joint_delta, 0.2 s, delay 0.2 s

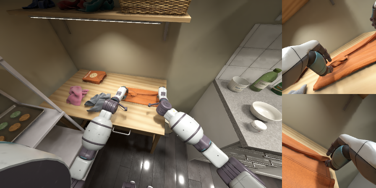R joints 41 26 -53 101 -30 -56 72, 756 -38 865, 60 0 -80, 80 -1 60, 19, tips 21 38 153, 30 78 154, 6 78 154. L joints 10 15 -1 114 3 -36 12, 682 270 871, 58 1 -81, -81 1 -58, 19, tips 21 -38 153, 30 -78 154, 6 -78 154. Torso joints 532. Base. Head 12 48. Camera 151 17 1507, 65 14 -74, 21 -98 0

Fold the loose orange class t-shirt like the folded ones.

R522531490558619454436510t500494500i500506500m500506500 L505533494544540402499509t500506500i500494500m500495500 B500500500
